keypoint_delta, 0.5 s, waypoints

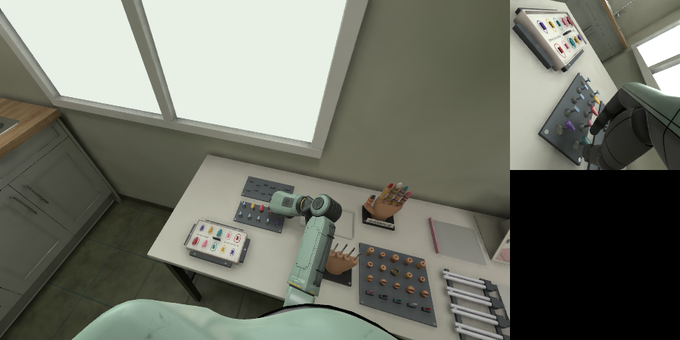R 99 792 481, 5 92 40, -93 -10 35, 8, tips 19 37 148, 21 75 150, 8 52 89, -13 48 79. Base. Head 41 49. Camera 847, 0 75 66, 100 0 0

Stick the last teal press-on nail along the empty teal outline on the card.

R500512500504500499496499502t501500500i500500500m500500500r500500500 B500500500 E499500
